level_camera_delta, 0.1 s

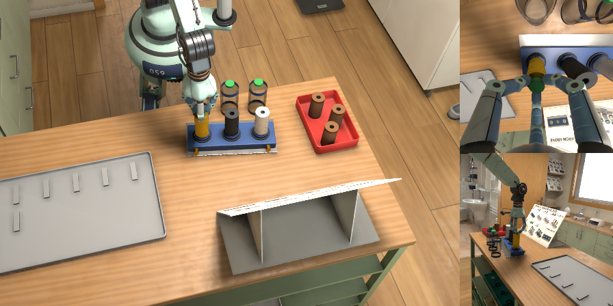R -70 1123 914, 0 100 -2, 89 -1 -45, 23, tips 0 -19 146, 17 10 147, -18 11 146. Base. Camera 1276, 1 83 56, 100 -1 0

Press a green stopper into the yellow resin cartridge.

R500502500500500500485t500505499i495497498m507497498 B500500500
